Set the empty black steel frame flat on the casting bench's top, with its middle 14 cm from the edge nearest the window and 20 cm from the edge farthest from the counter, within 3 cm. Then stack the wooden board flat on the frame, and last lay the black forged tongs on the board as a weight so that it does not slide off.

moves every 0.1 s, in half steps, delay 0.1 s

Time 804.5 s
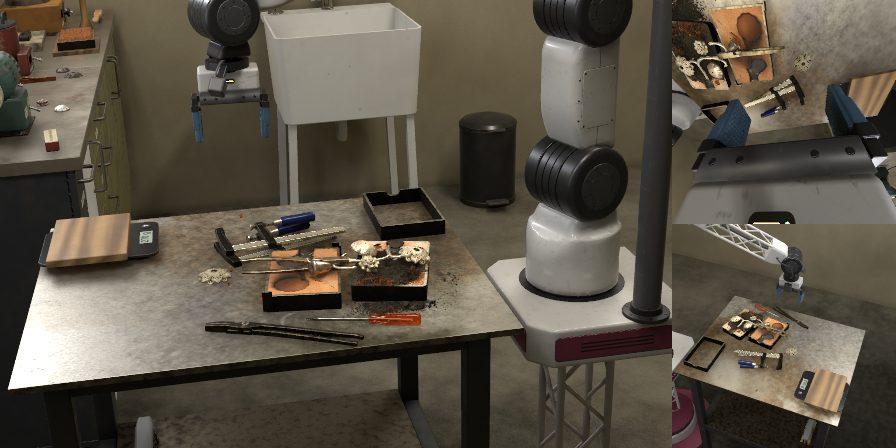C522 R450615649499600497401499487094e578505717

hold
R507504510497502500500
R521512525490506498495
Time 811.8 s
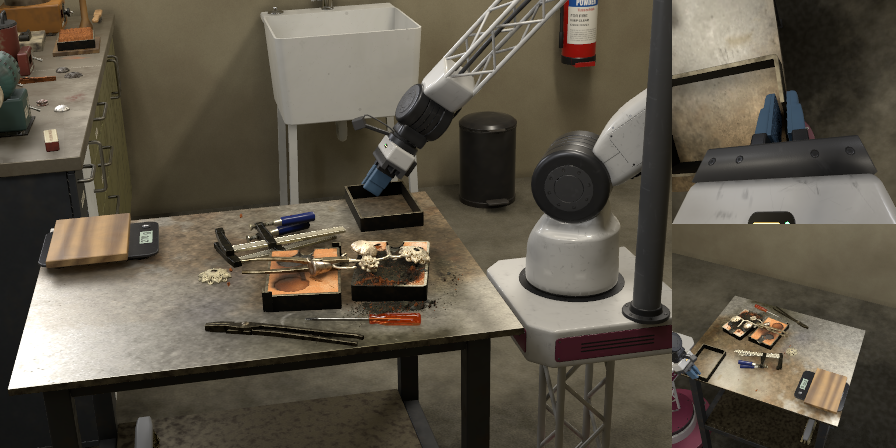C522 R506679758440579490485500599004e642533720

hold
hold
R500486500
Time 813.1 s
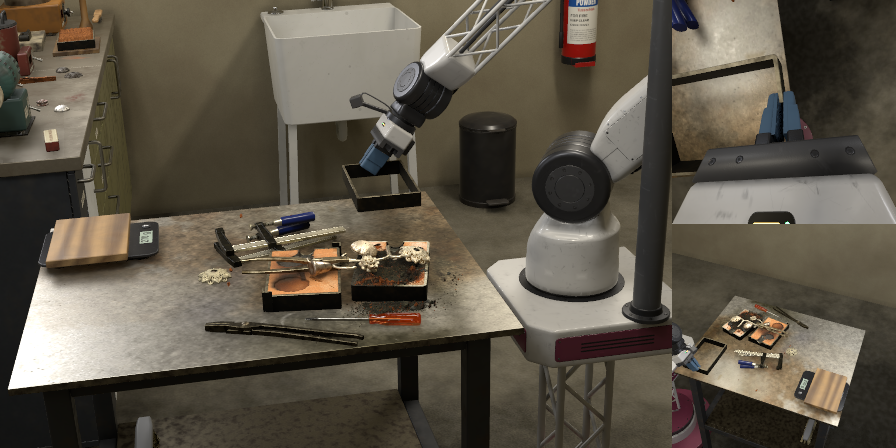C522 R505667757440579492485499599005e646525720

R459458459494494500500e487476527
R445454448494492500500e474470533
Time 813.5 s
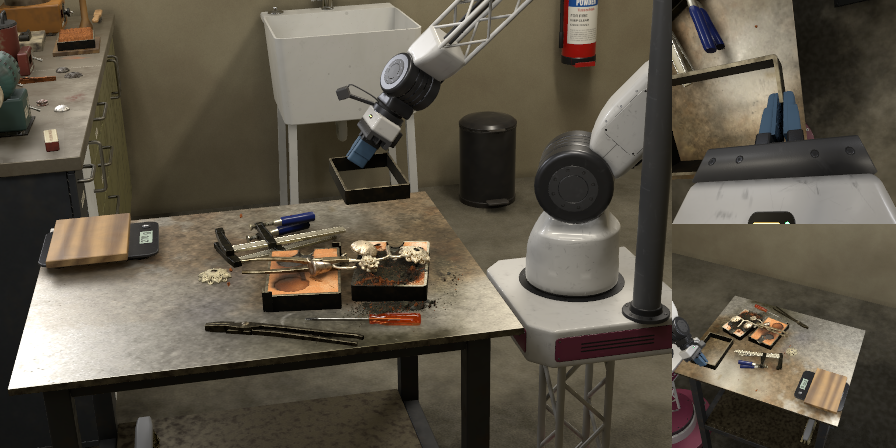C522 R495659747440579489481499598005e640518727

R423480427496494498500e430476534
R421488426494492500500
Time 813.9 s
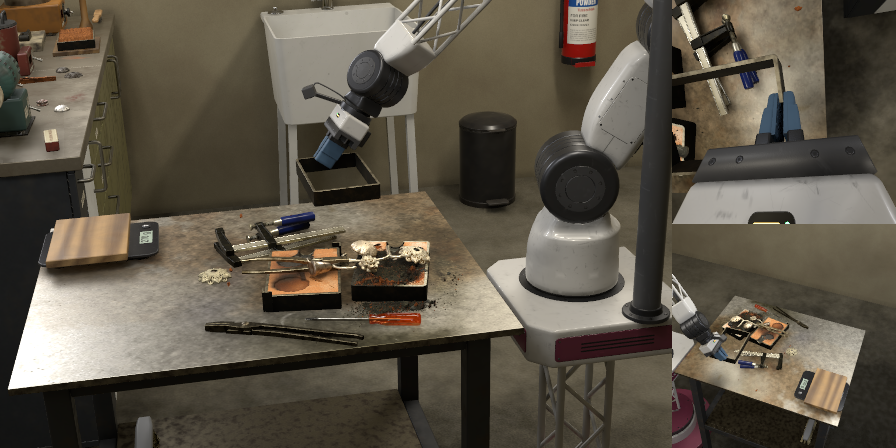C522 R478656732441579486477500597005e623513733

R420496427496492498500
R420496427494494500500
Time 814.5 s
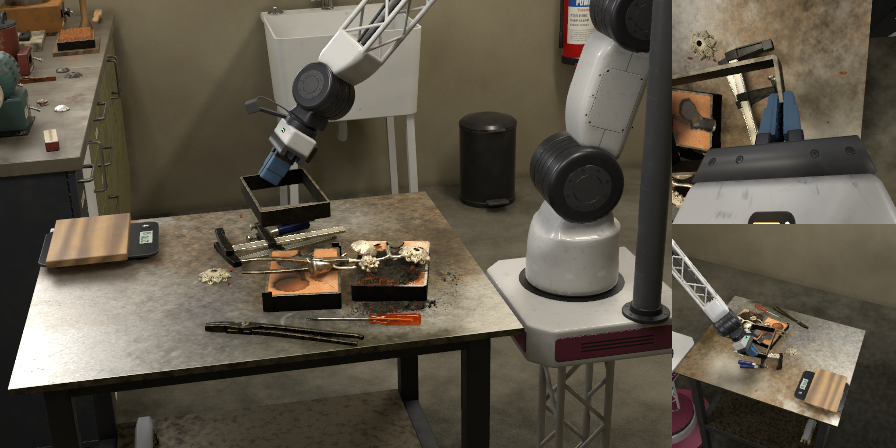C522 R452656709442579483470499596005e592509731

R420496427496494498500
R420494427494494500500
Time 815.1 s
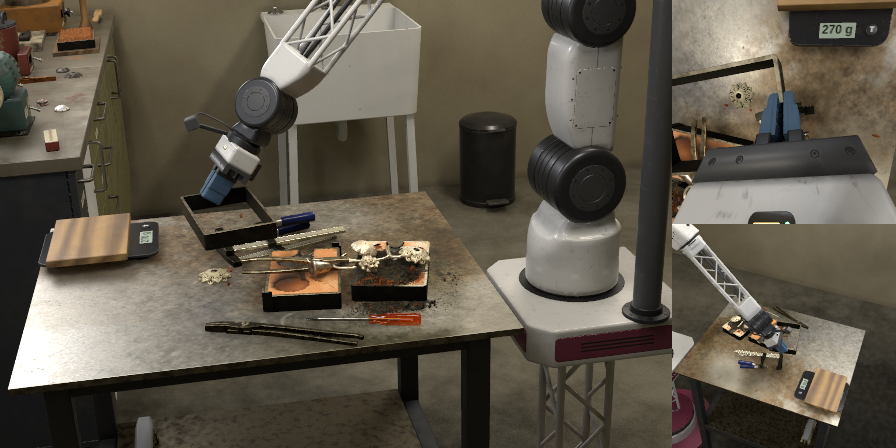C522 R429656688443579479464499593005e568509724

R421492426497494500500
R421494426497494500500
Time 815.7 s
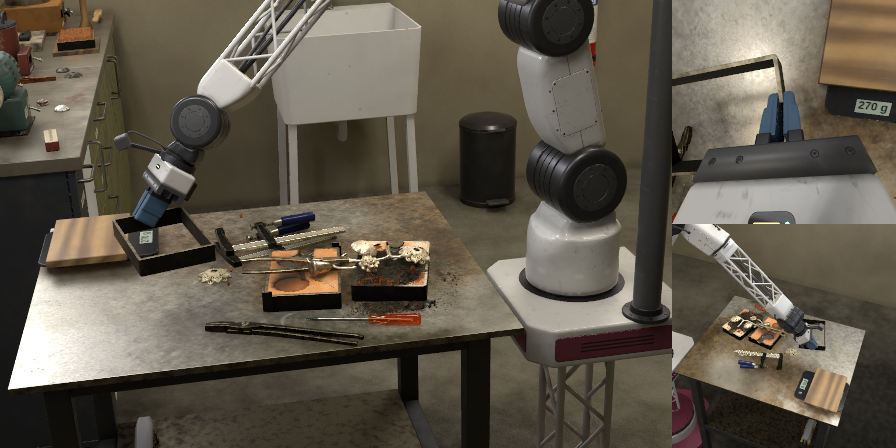C522 R401656662445579475458499591005e540516710

R430534435496492498500
R438554443496492498500
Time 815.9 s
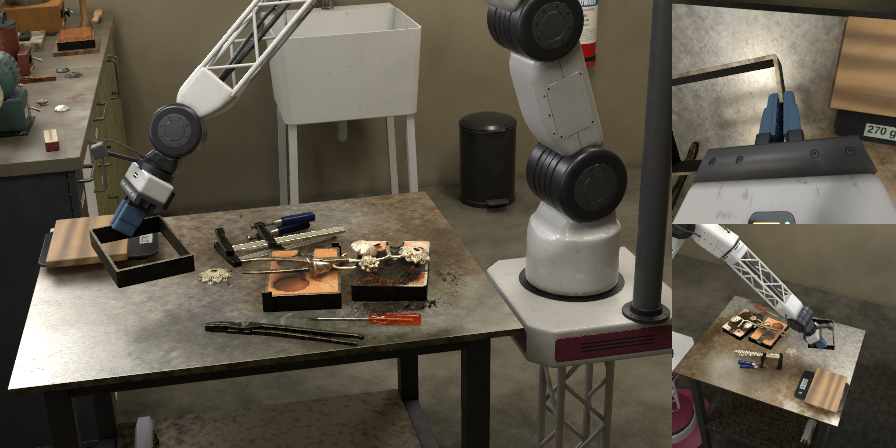C522 R394658656445579474456499590005e536518708

R454568458496494498500
R470568471497494500500
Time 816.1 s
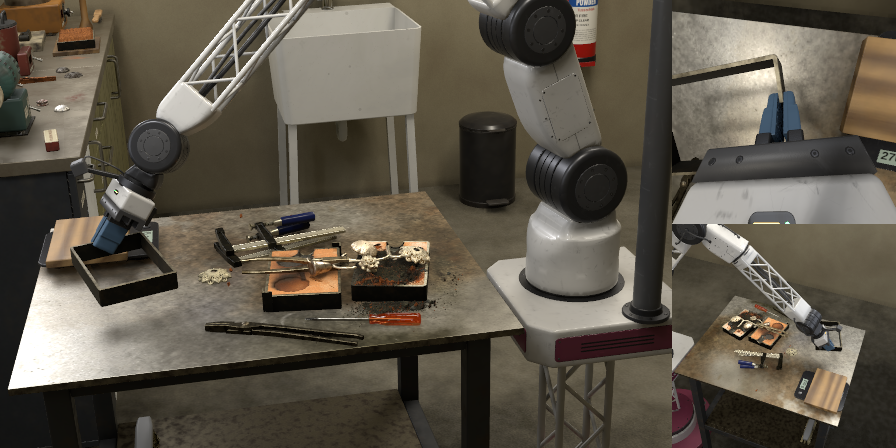C522 R388664650446579472454500589005e528524704

R483554483
R490538490
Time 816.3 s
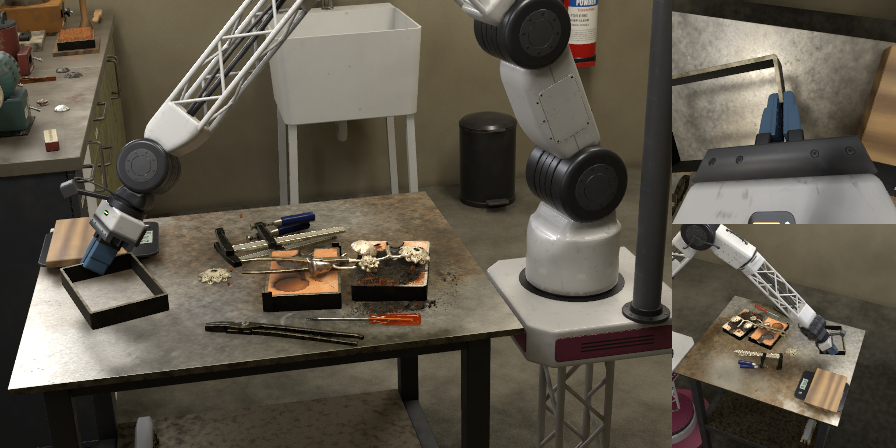C522 R383673647446579471452499588005e520531701

R496522496
R500518500
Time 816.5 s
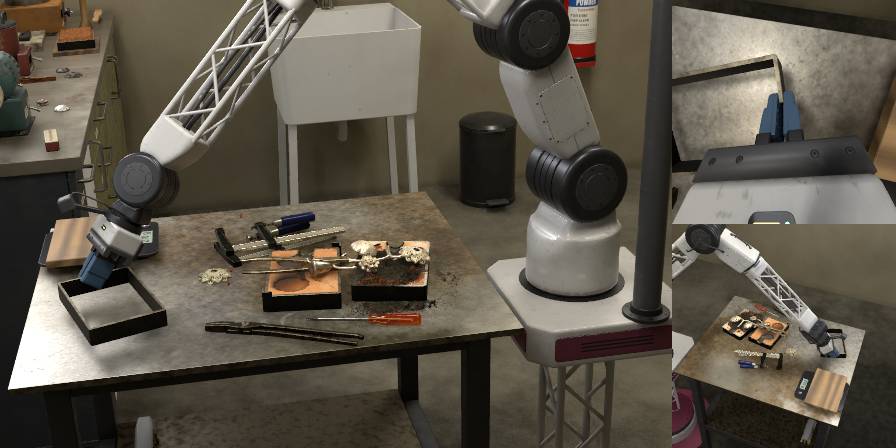C522 R383676646446579471451499587005e519532700

hold
R500500500
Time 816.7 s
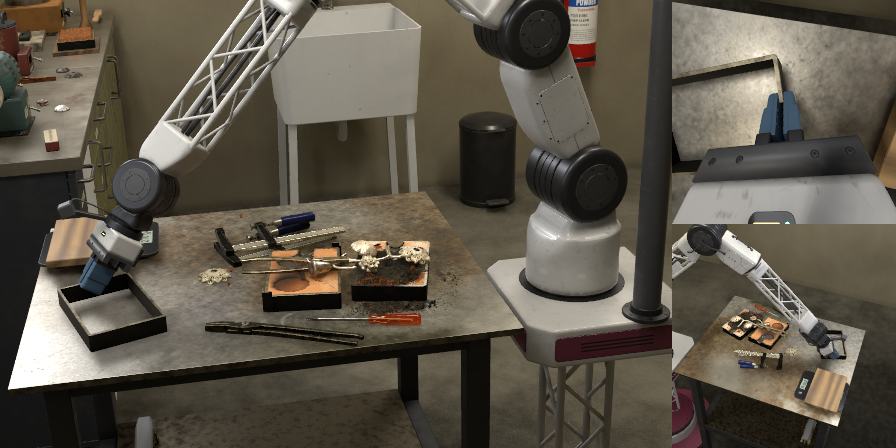C522 R383679646447579471452500588004e518534700

hold
hold
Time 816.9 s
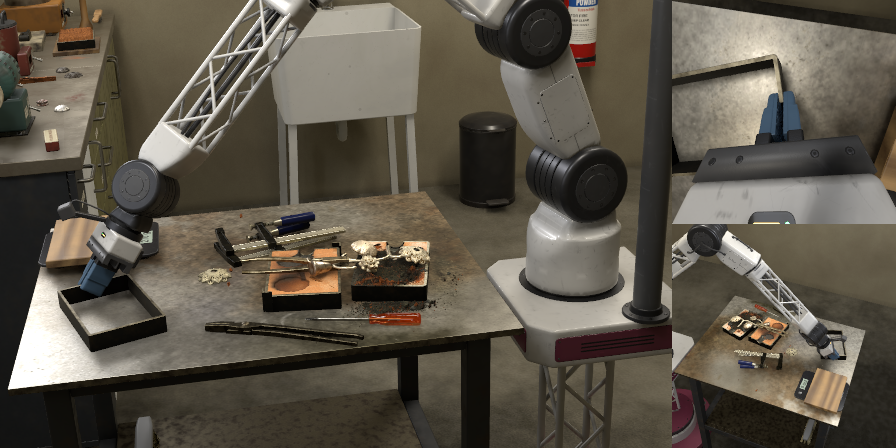C522 R383679646446579471452500587004e518534700

R501500499500498500526
hold
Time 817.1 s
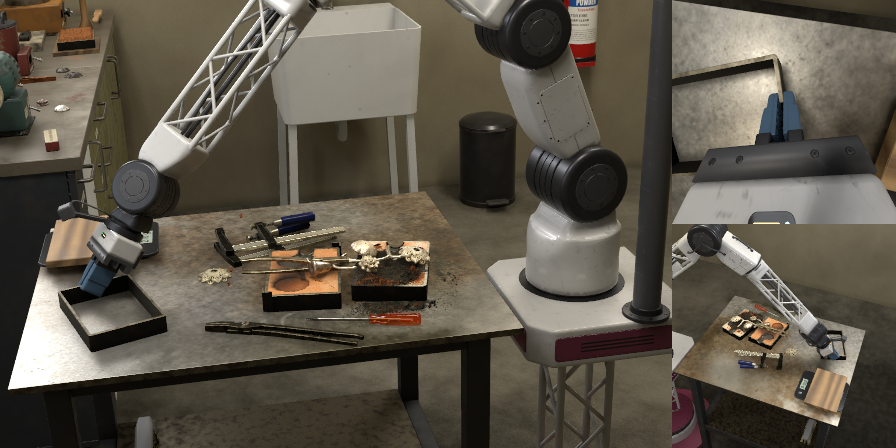C522 R383679646447579471451500587004e518534700

hold
R500498500
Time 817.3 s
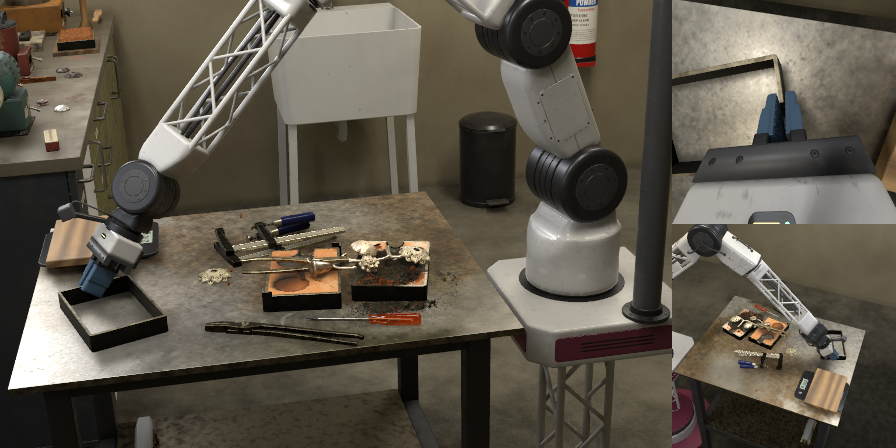C522 R383679646447579470451500587023e518534700

hold
hold
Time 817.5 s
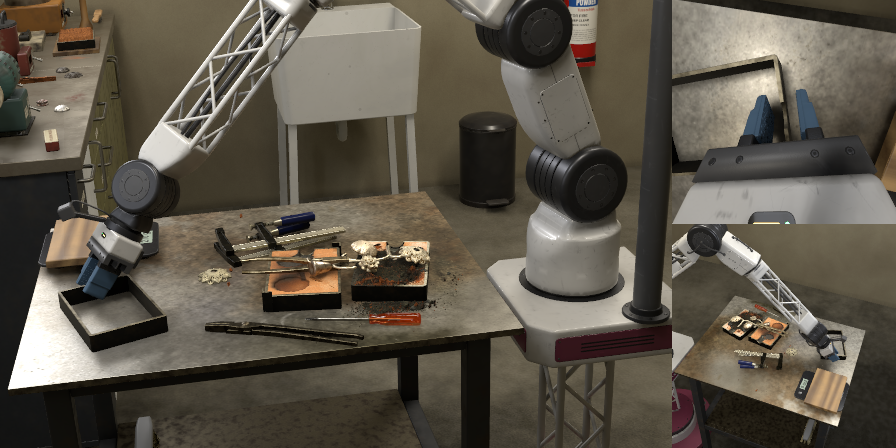C522 R383679646447579470451500587030e518534700

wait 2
R500480500499500499503
R500454503497500497511
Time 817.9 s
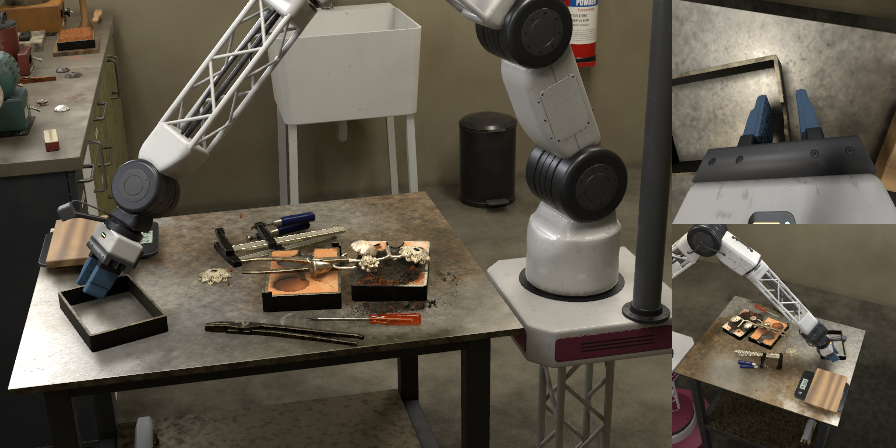C522 R383679646447579470451500587030e518534700

R500432508489498488500
R498422516479498481512
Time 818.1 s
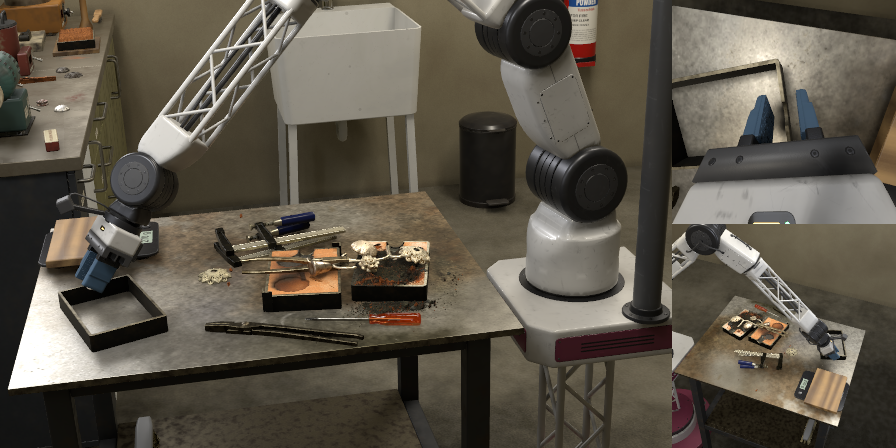C522 R383673646448580468451502587041e521530703

R493426534474496478500
R489442552472496477504
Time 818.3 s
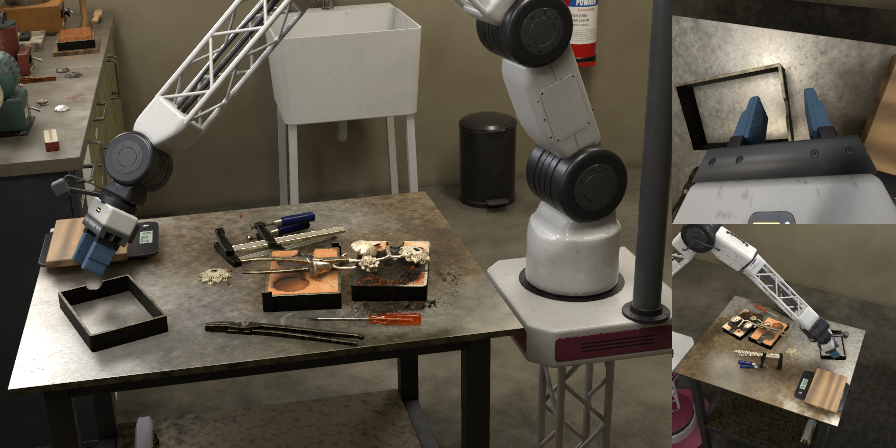C522 R383664648455580461451514586048e523528707

R485464575472496474500
R482474592471494475505
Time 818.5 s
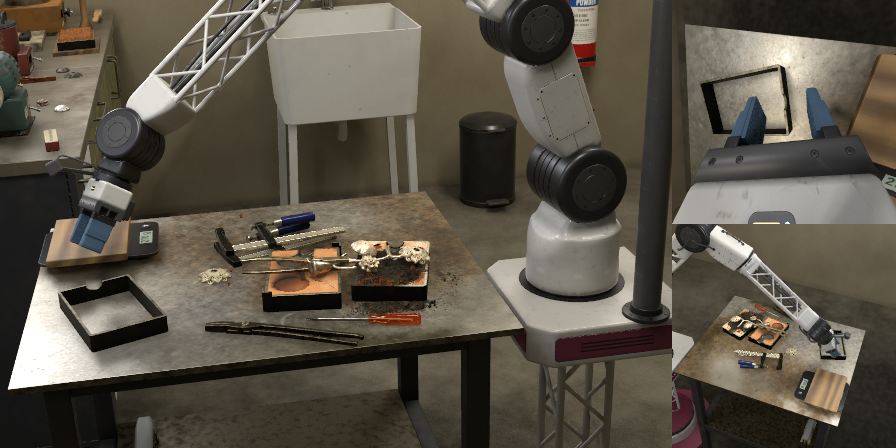C522 R381659654463579452451527583052e522528712

R479484600471494475500
R479488600471496475504
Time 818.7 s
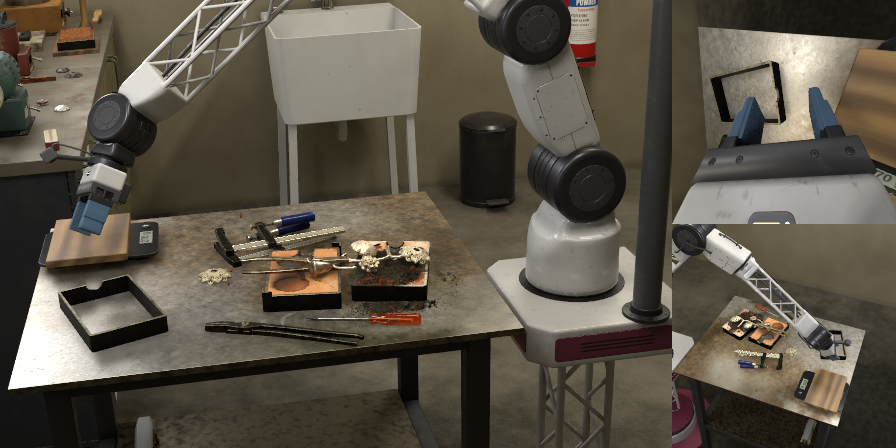C522 R379656665471577443452540578057e519529718

R480490601472496474500
R480488601471496475505
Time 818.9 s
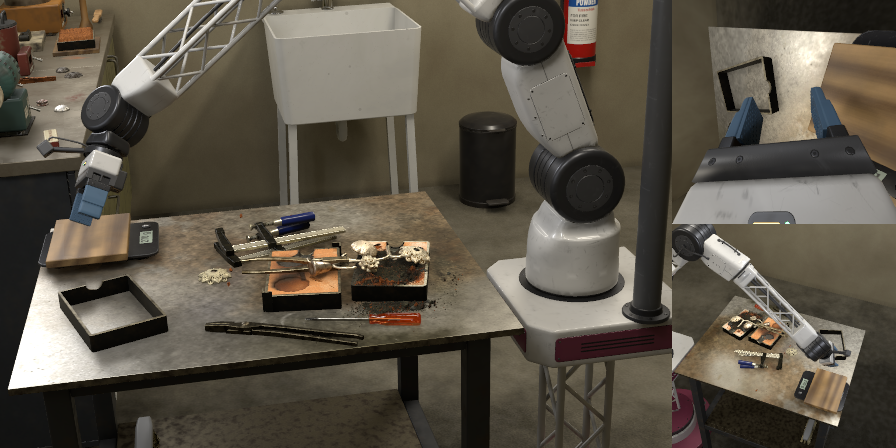C522 R378656673477574437455550574061e517530721

R478488601471496475500
R479490600471494475505
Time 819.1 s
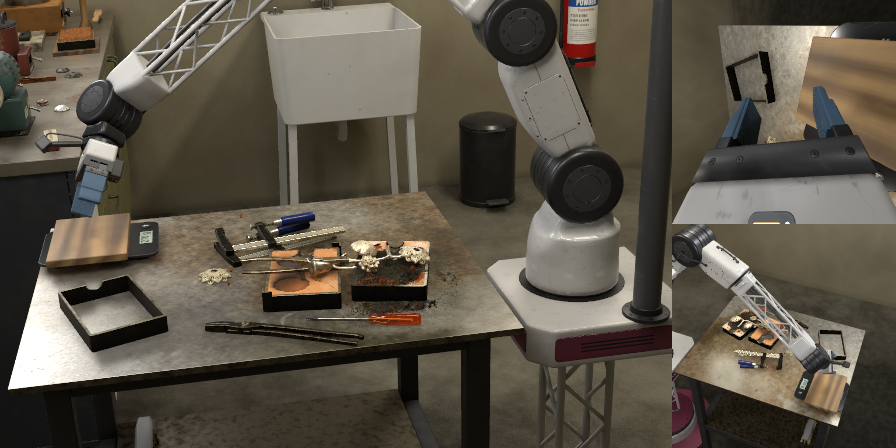C522 R375654687486567427460564566066e510534730

R479490600472494474500
R479488600472496474504
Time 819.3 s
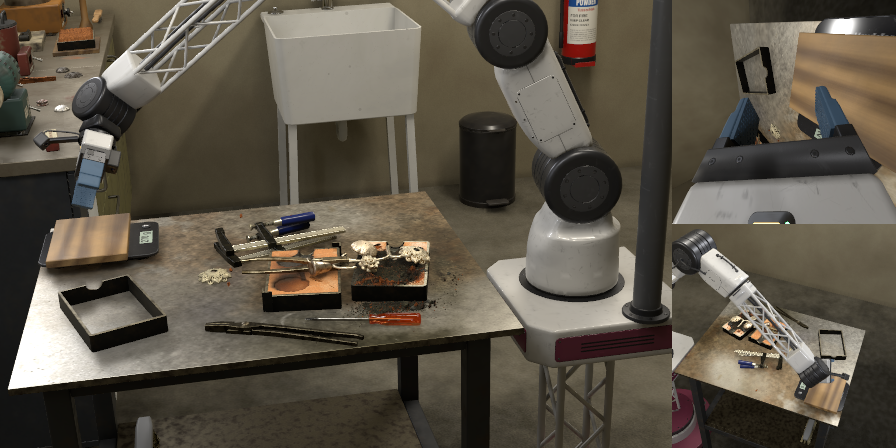C522 R373652698494560420465574558071e505537737

R478488601471496475500
R478492601471496475505
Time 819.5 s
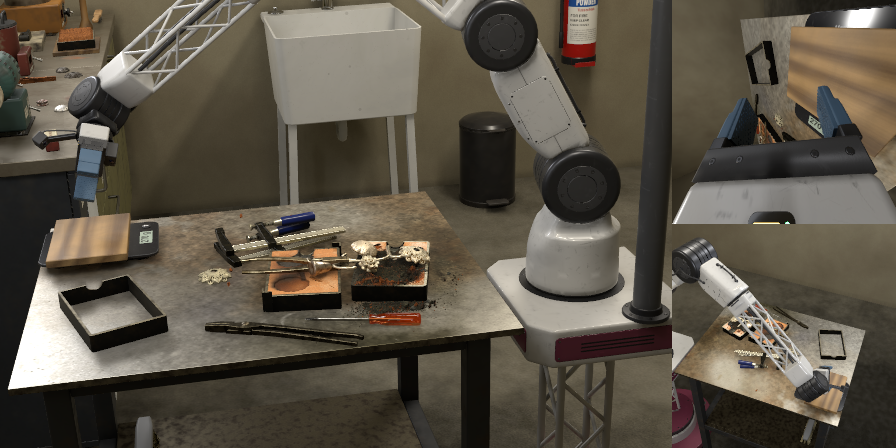C522 R371651708500551414472583549075e500542743

R481504596471496475500
R482516583471496475500
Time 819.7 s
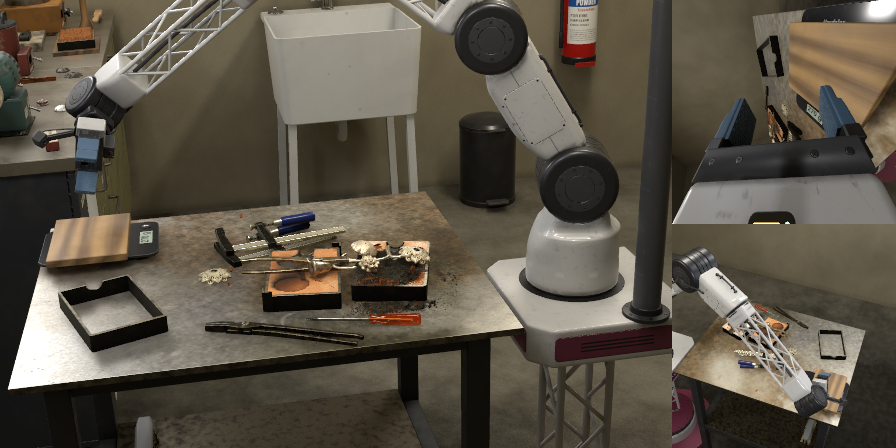C522 R369650717505544410477588542080e497544746

R489530561472496477500
R492538538477496478500
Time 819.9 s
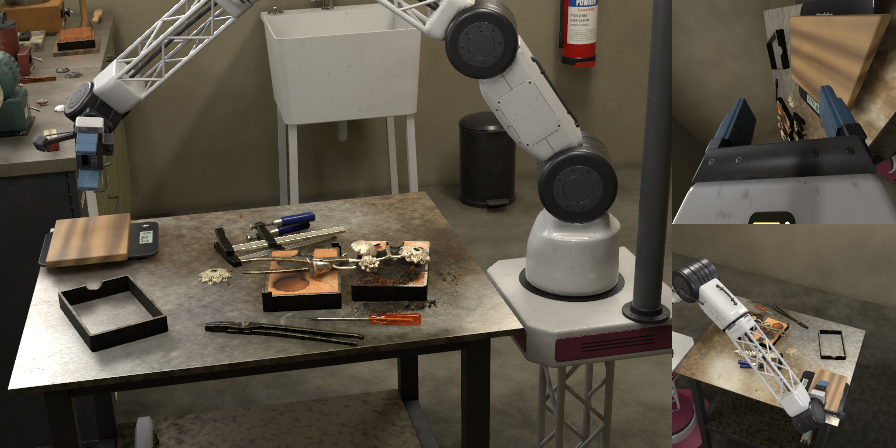C522 R367652726510533406485594532080e492550752

R495538521482496484500
R497530508488498490500
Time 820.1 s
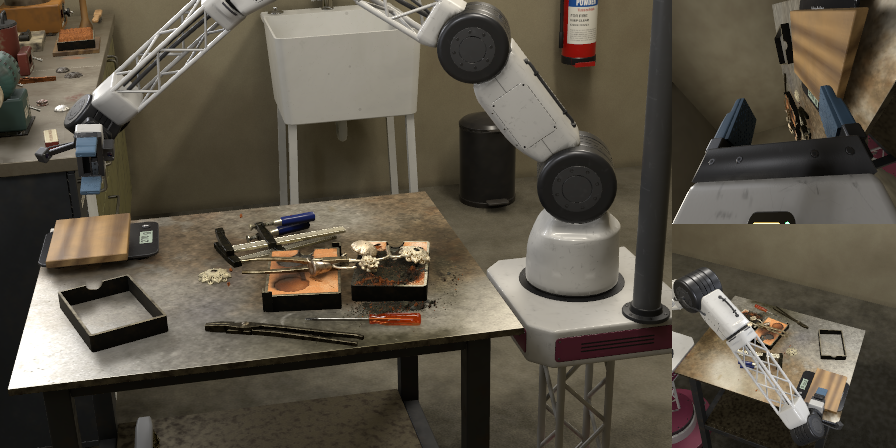C522 R366657731514522403494598521080e485558756

R500514500
R501506499
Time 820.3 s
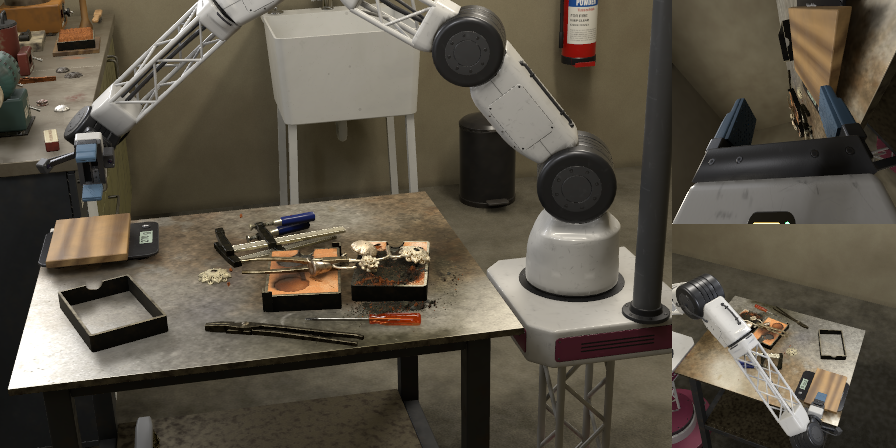C522 R366659732515518403497598517080e484560757

hold
R500502500
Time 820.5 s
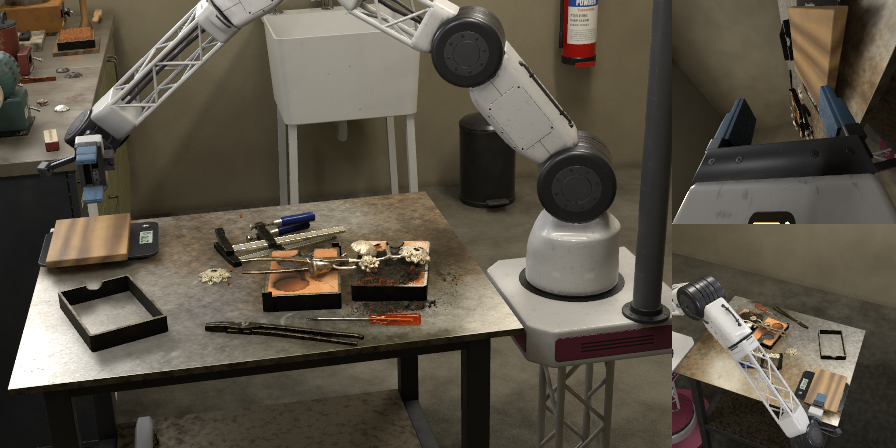C522 R366659732515518403497598517080e484560757

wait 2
R502516496
R500532492
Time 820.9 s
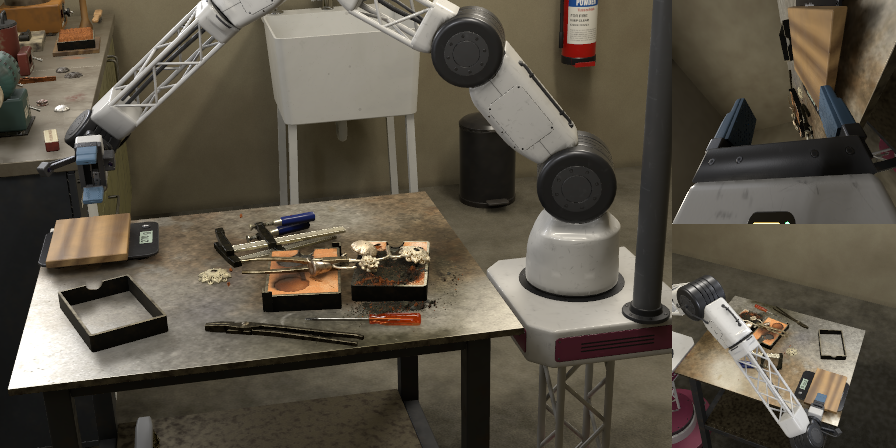C522 R366660732515518403497598518080e483560757

R502542487
R502540484
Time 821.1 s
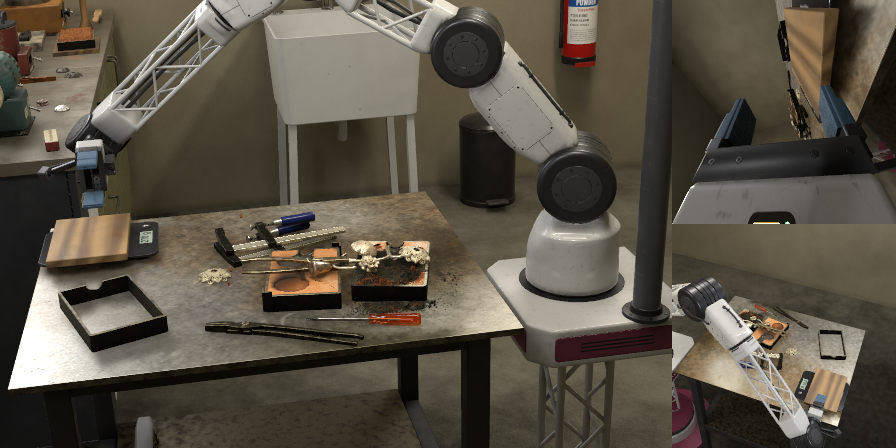C522 R366664731515518403497598518080e482562756

R503530477
R505518473
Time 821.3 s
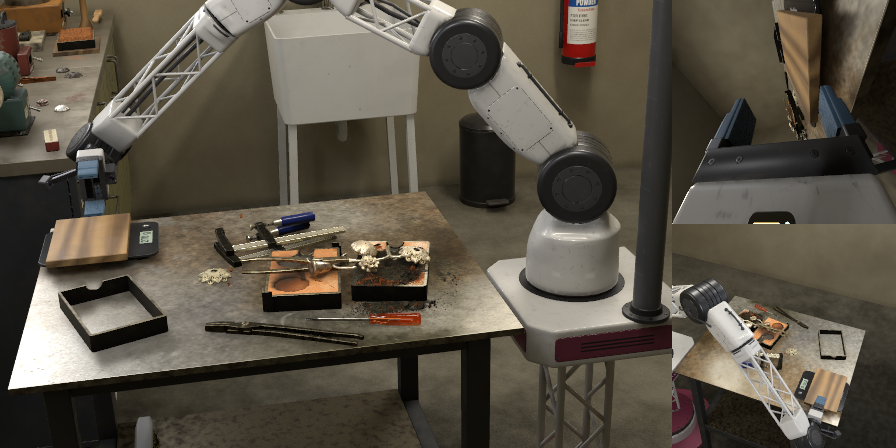C522 R366668729515518403497598518080e481564755

R505508470
R504502469
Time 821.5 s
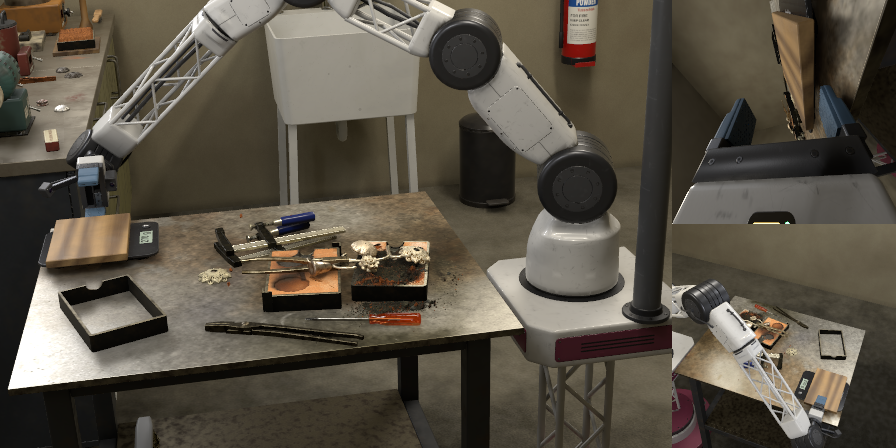C522 R367669726515518403497598517080e481564755

R504498469
R503500475
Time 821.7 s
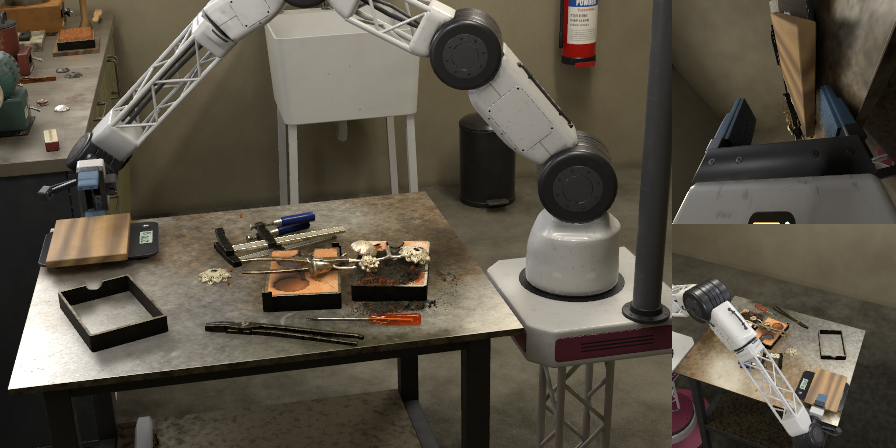C522 R367670723515518403497598518080e481563753

R503500486499498499500
hold
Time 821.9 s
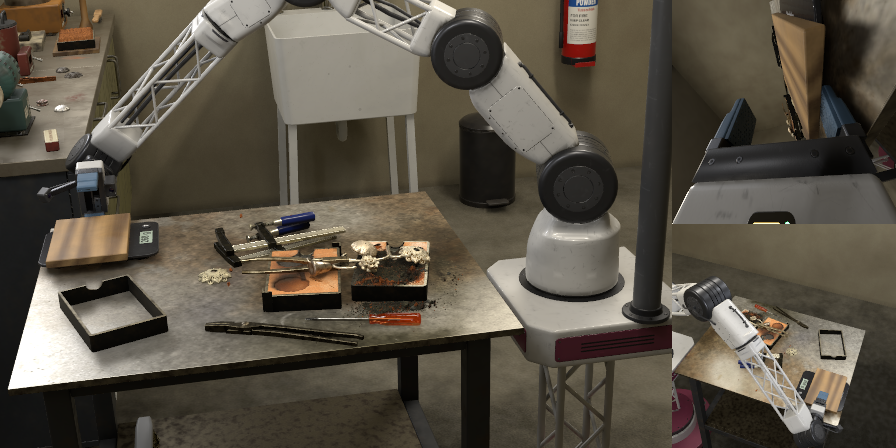C522 R368670720515518403497598517080e481563751

R500500500500500500500
R500500500500500500460
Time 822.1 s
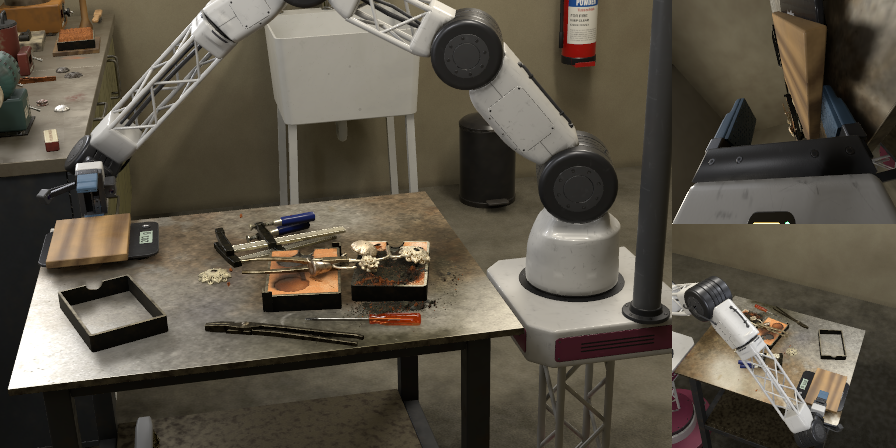C522 R368670720516517403497599517080e481563751

R500500500500500500460
R500500500500500500460
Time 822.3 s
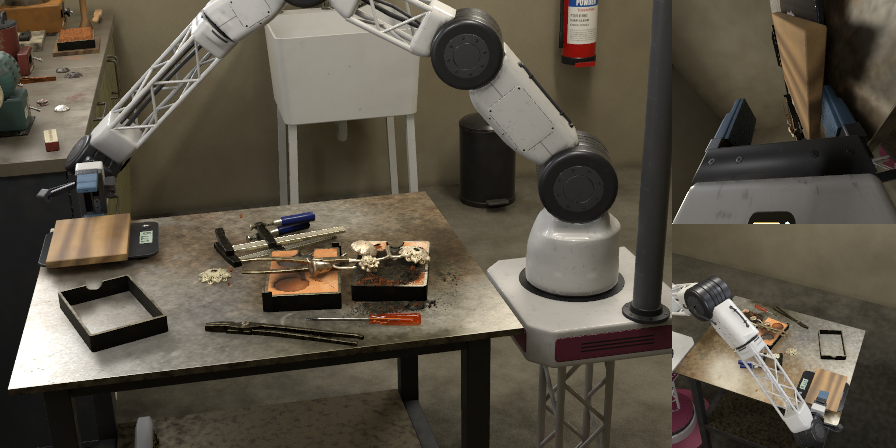C522 R368670720516517403497598517080e481563751

hold
R500500500500500500460
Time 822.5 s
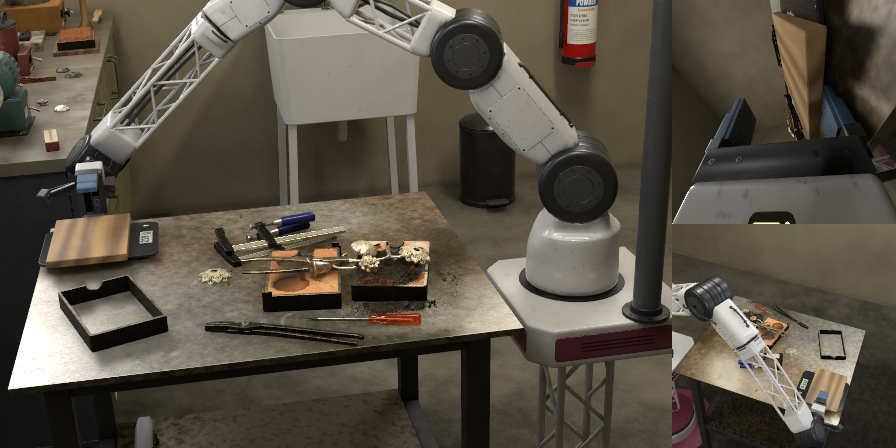C522 R368670720516517403497598517067e481563751

R500500500500500500460
R500500500500500500460
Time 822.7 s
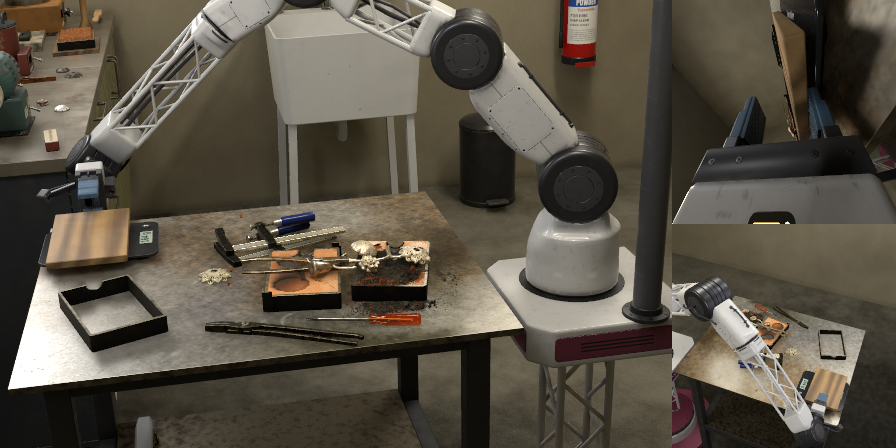C522 R368670720516517403497598517046e481563751

R500500500500500500468
hold
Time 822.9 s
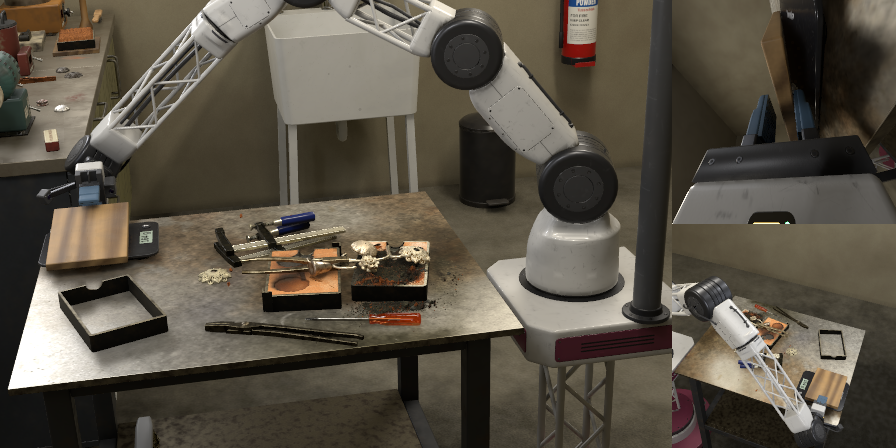C522 R368670720516517403497598517015e481563751

hold
hold
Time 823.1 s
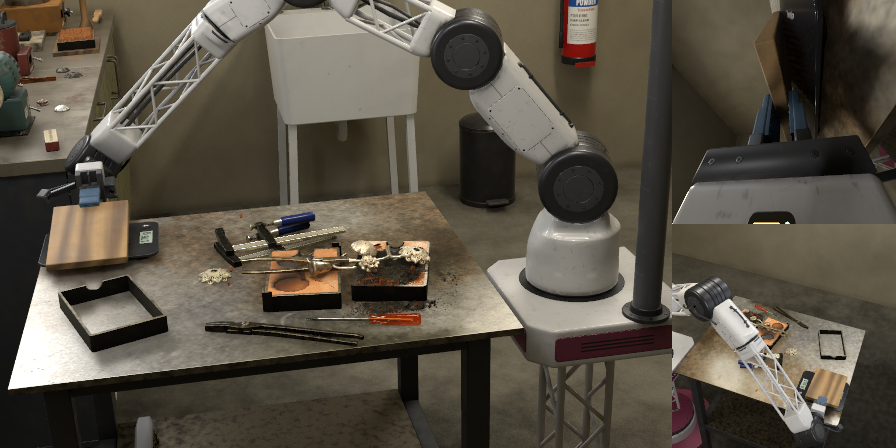C522 R368670720516517403497598517015e481563751

hold
R500484500
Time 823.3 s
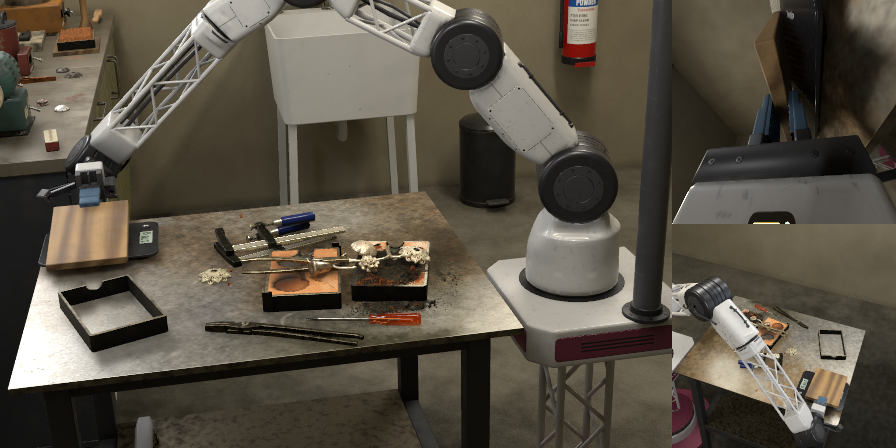C522 R368670720516517403497598517015e481563751

R500468500
R500452500
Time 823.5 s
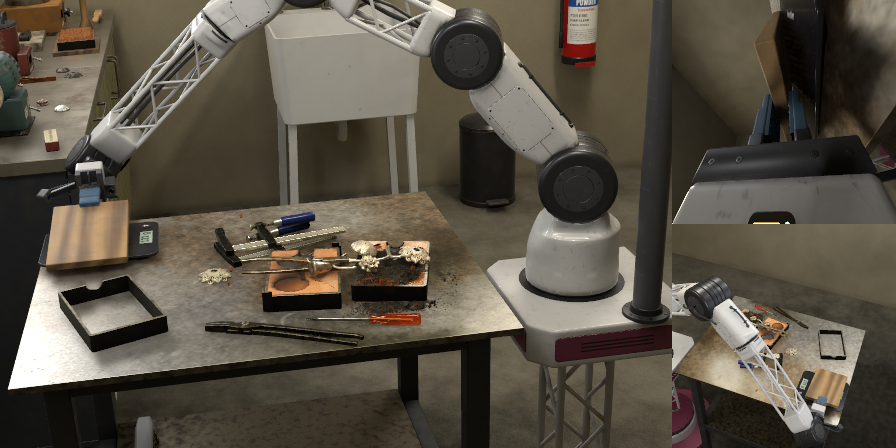C522 R368669720516518403497598518015e481563751

R500452500
R500458500
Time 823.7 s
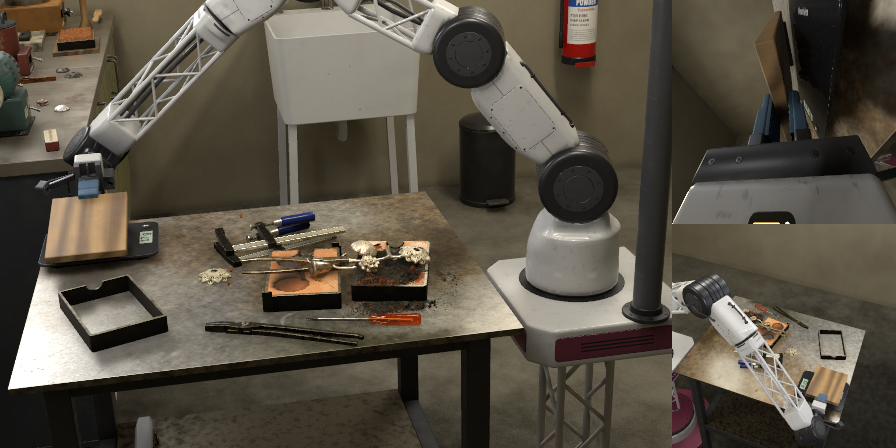C522 R368664720516518403497598518015e483560751

R500470500497500500500
R500484500
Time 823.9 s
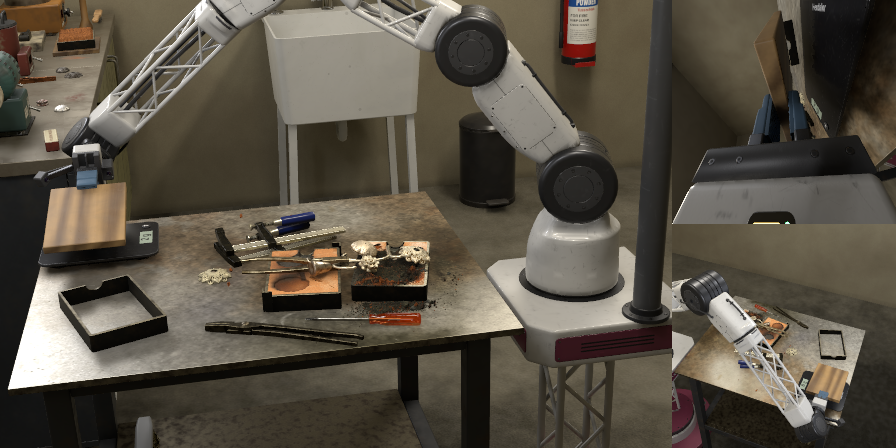C522 R368659720516518403497598518015e485557751

hold
hold
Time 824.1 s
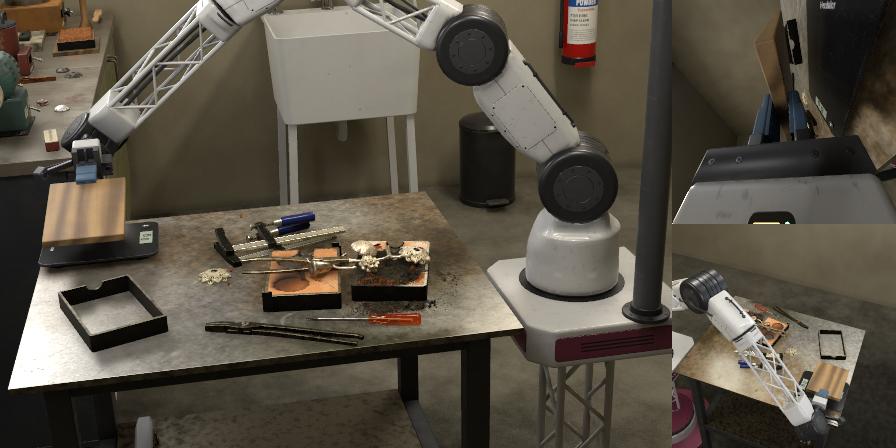C522 R368658720516518403497598518015e485557751

R503500480496498498500
R511498456496494498500
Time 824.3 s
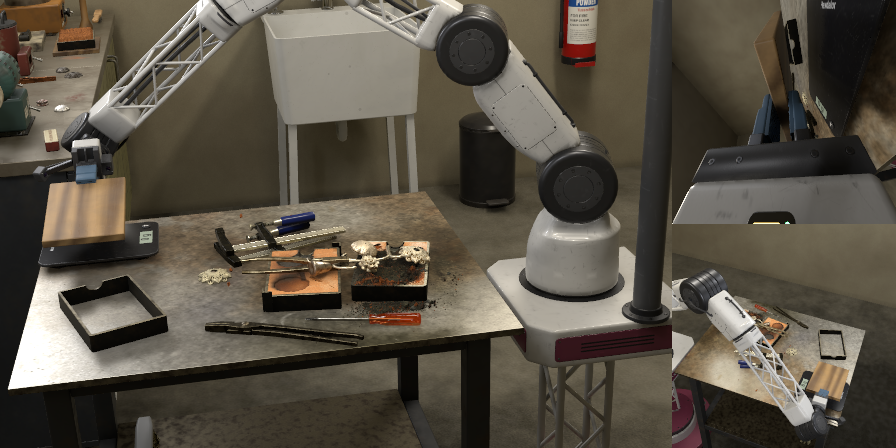C522 R368658720516518403497598518015e485557751

R517498428497490500500
R521498409497488500500
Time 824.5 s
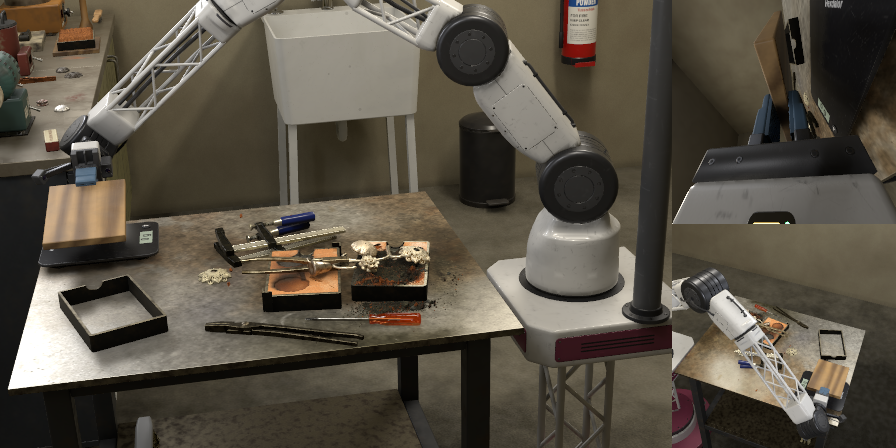C522 R369658714519517403497599517015e485556746

R524500397497488500500
R525498396497486500500
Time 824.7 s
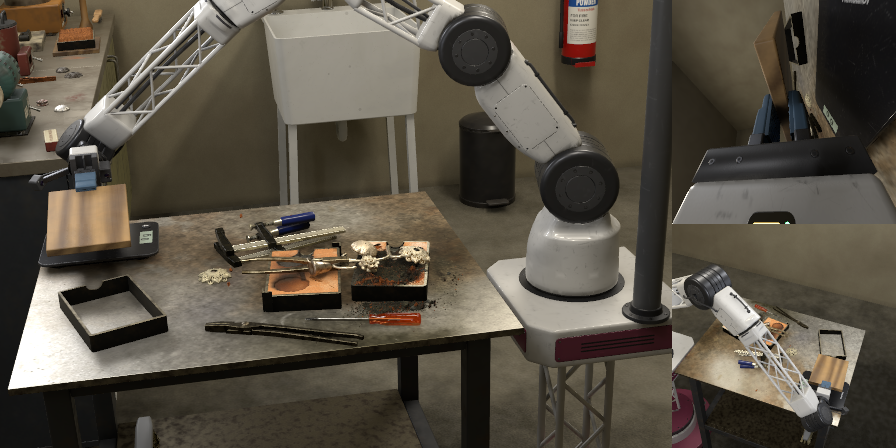C522 R372658703523517404496599516015e485556740

R524498395496486498500
R524498395496486498500
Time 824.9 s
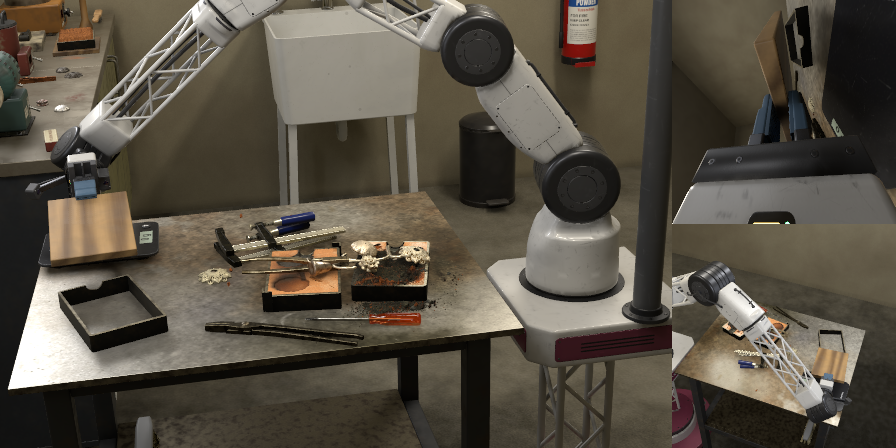C522 R374658692528516405495599516015e485556734

R525498393497486500500
R525498393497486500500
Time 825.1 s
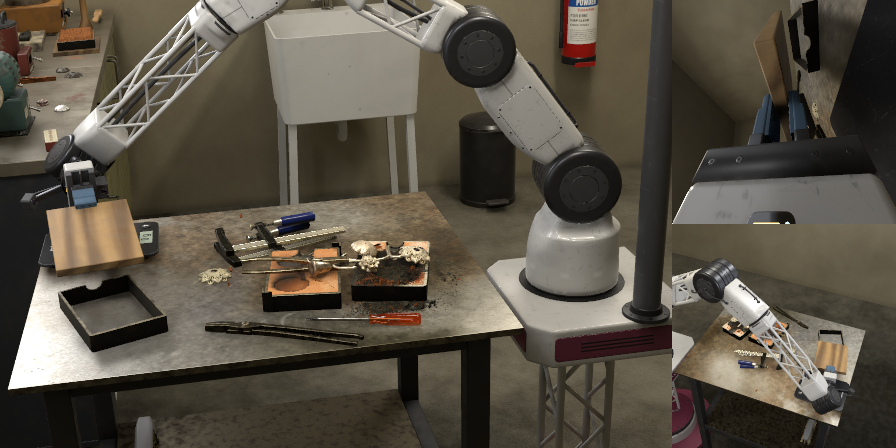C522 R376658683532515406495599515015e485556731

R524500395497488497500
R524504397497488497500
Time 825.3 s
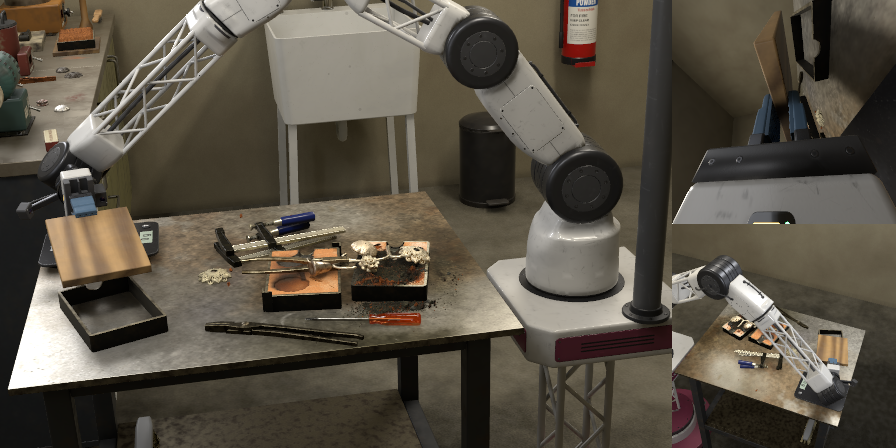C522 R380658668538515409494599514015e485556722

R522512404497488500500
R519524418497486500500
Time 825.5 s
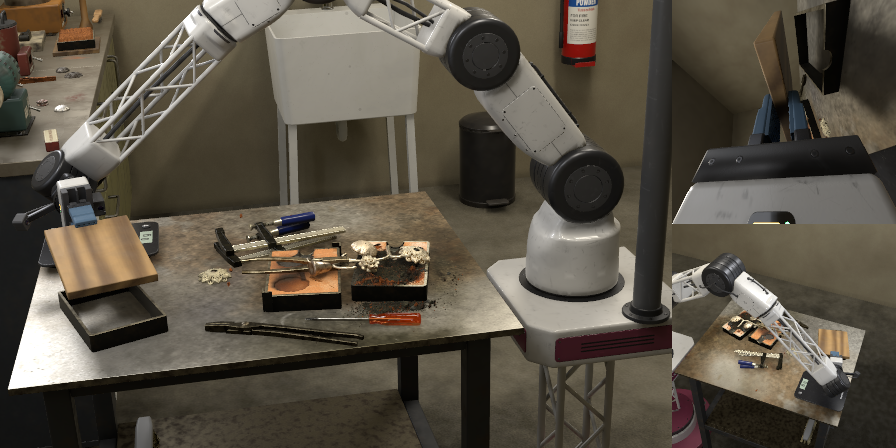C522 R382658657542515411494599513015e485557716

R513532447497490500500
R506534475497494497500
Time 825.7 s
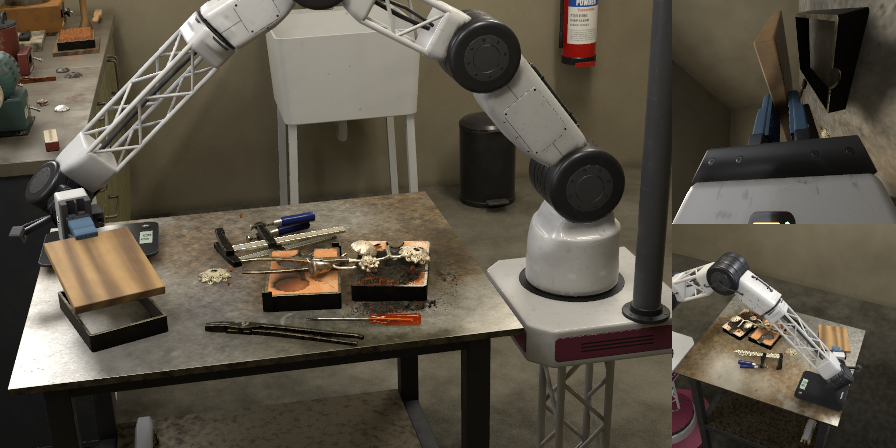C522 R384662649547515413493599513015e483560712

R502526493
R500522500
